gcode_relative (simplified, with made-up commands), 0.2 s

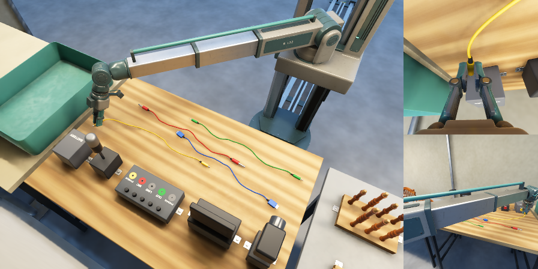R 829 -670 58, 41 -12 -91, 28 96 0, 11. Base. Camera 1201 61 954, -49 -28 -83, -49 87 -1

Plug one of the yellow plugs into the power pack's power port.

G91 G1 X7.6 Y1.0 Z-2.4 A0.0 B0.1 C7.4 S0.0
